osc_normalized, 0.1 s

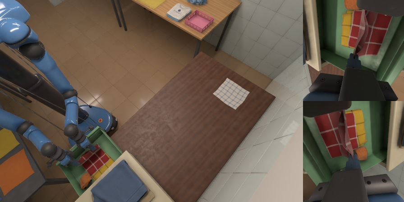R 580 -85 162, 43 4 -90, 90 1 43, 2. L 578 52 163, 43 -3 -90, -90 -2 -43, 2. Base. Camera 1030 301 1232, -36 24 -90, 69 72 -8

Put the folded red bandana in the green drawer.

[0.034, -0.002, -0.038, 0.001, 0.019, 0.001, 0.97, 0.034, -0.001, -0.035, 0.000, 0.012, 0.001, 0.99, 0.000, 0.000, 0.000]
